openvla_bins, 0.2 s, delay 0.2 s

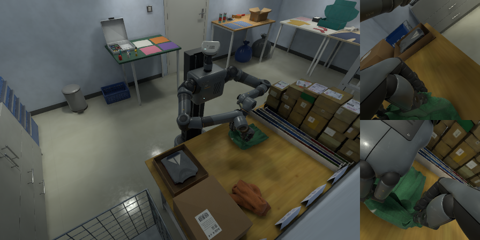R 454 127 1303, -3 74 67, 89 -28 35, 0, tips 16 39 124, 24 53 125, 6 53 125, -13 48 121. L 391 60 1376, -2 74 67, 80 -39 46, 0, tips 16 -36 123, 24 -51 125, 6 -51 125, -13 -48 121. Base. Camera 1103, 0 -73 -68

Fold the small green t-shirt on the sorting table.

144 119 132 126 127 129 1 128 128 128 128 128 128 128 128 128 128 128 128 144 119 133 127 126 130 0 128 128 128 128 128 128 128 128 128 128 128 128 128 128 128
